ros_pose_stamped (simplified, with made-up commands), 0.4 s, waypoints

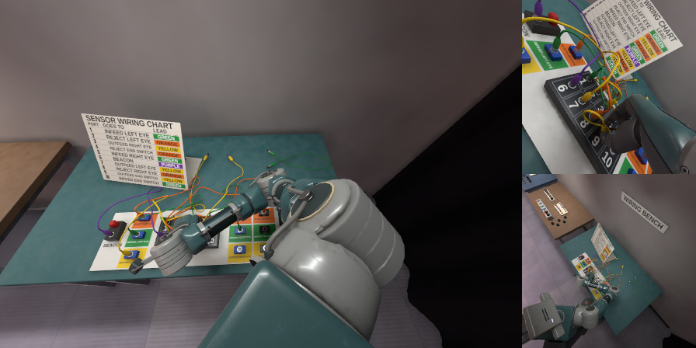R 399 -59 70, -6 -11 -99, 88 -48 0, 2, tips 15 35 124, 16 59 126, 7 44 66, -10 41 58, -21 41 53. Base. Head -53 55. Camera 97 -60 705, 35 -46 -82, -80 -61 0
pose: {position: {x: 0.3988, y: -0.0590, z: 0.0699}, orientation: {x: 0.857, y: 0.511, z: -0.053, w: 0.031}}
gripper: {position: 0.0021}
thumb: {thumb_x: 0.0151, thumb_y: 0.0346, thumb_z: 0.1240}
index: {index_x: 0.0158, index_y: 0.0589, index_z: 0.1255}
middle: {middle_x: 0.0066, middle_y: 0.0443, middle_z: 0.0659}
ring: {ring_x: -0.0097, ring_y: 0.0407, ring_z: 0.0580}
little: {little_x: -0.0213, little_y: 0.0405, little_z: 0.0525}
base: {forward: 0.0000, left: 0.0000, turn_left: 0.000}
head: {pan: -0.919, tilt: 0.957}

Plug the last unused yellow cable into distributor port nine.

pose: {position: {x: 0.3992, y: -0.0603, z: 0.0750}, orientation: {x: 0.865, y: 0.500, z: -0.025, w: 0.017}}
gripper: {position: 0.0000}
thumb: {thumb_x: 0.0191, thumb_y: 0.0607, thumb_z: 0.1130}
index: {index_x: 0.0208, index_y: 0.0329, index_z: 0.1135}
middle: {middle_x: 0.0066, middle_y: 0.0453, middle_z: 0.0630}
ring: {ring_x: -0.0098, ring_y: 0.0410, ring_z: 0.0575}
little: {little_x: -0.0212, little_y: 0.0413, little_z: 0.0518}
base: {forward: 0.0000, left: 0.0001, turn_left: 0.000}
head: {pan: -0.919, tilt: 0.955}
